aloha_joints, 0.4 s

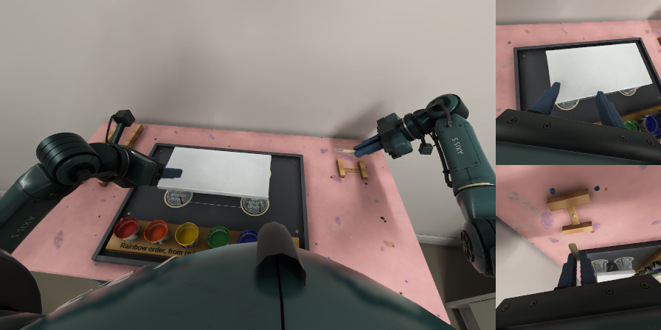R joints 45 28 -15 57 -113 94 91, 581 -273 92, 11 59 -80, -99 4 -11, 8. L joints 0 48 -6 136 -136 77 16, 412 240 155, 59 -25 -77, -39 -92 0, 64. Torso joints 477. Base. Head 6 50. Camera 106 8 554, 64 7 -77, 11 -99 0
[-0.005, 0.840, -0.100, 2.377, -2.373, 1.346, 0.277, 0.58, 0.791, 0.481, -0.257, 0.995, -1.971, 1.633, 1.586, 0.08, 0.477, 0.000, 0.000, 0.000, 0.106, 0.872]

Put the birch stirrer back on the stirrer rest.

[-0.006, 0.840, -0.099, 2.377, -2.372, 1.346, 0.277, 0.58, 0.931, 0.407, -0.294, 0.515, -2.003, 1.487, 1.466, 0.00, 0.477, 0.000, 0.000, 0.000, 0.104, 0.871]
